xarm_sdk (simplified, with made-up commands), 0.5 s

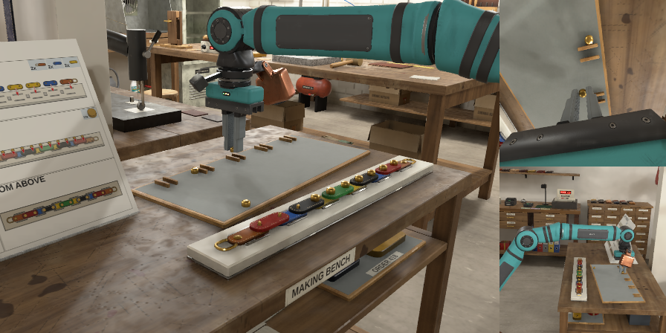R 928 -164 55, 0 0 -100, 97 -22 0, 14. Camera 512 704 333, 38 -87 -32, -91 -41 2
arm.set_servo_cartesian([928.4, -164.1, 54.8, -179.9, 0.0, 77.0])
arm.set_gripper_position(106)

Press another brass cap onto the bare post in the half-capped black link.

arm.set_servo_cartesian([836.4, -76.2, 64.6, -179.9, 0.1, 77.2])
arm.set_gripper_position(0)
